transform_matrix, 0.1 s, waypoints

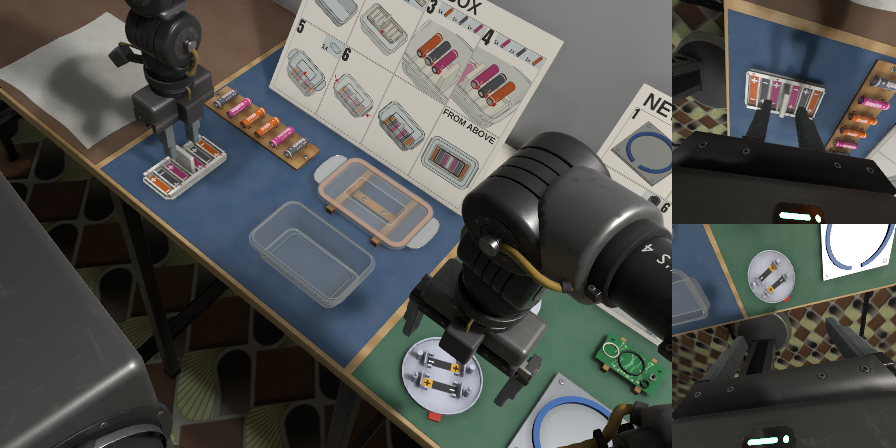R 429 -234 181, 0 0 -100, 15 -99 0, 110. L 424 305 62, 0 0 -100, 99 15 0, 34. Camera 90 -334 825, 44 39 -81, 74 -66 9
right matrix: 0.989 0.147 -0.001 0.429 0.147 -0.989 -0.003 -0.234 -0.001 0.003 -1.000 0.181; gripper: 0.110
left matrix: -0.149 0.989 0.003 0.424 0.989 0.149 0.000 0.305 0.000 0.003 -1.000 0.062; gripper: 0.034

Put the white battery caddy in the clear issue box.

right matrix: 0.988 0.153 0.004 0.429 0.153 -0.988 -0.006 -0.234 0.003 0.006 -1.000 0.181
left matrix: -0.148 0.989 0.002 0.425 0.989 0.148 0.001 0.305 0.000 0.002 -1.000 0.035
